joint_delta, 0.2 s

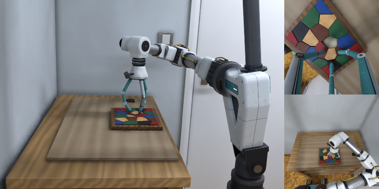R joints 116 80 -91 121 -80 101 -66, 406 -325 49, 0 0 -100, 30 -95 0, 50, tips 0 -31 199, 28 16 200, -27 16 199. Torso joints 217. Base. Camera 550 1040 476, -12 -96 -25, -99 11 4

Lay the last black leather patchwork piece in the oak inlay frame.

R503495503497503506502499t500500500i500500500m500500500 B500500500
